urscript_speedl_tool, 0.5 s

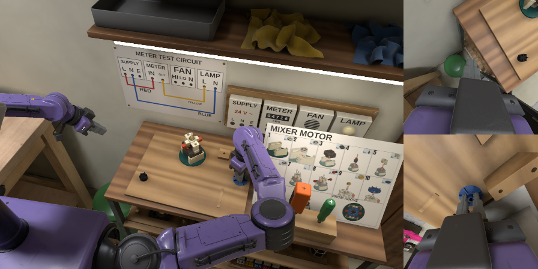R 148 912 614, 0 100 0, 71 0 71, 14. L -372 820 755, 45 84 29, 53 0 -85, 0. Base. Camera 947, 0 74 67, 100 0 0

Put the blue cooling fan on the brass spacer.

speedl(in_tool([0.071, -0.017, -0.182, 0.00, 0.00, 0.00]), a=5) # right
rq_move(255) # right
speedl(in_tool([0.000, 0.000, 0.000, 0.00, 0.00, 0.00]), a=5) # left
rq_move(255) # left
set_base([0.000, 0.000, 0.000])
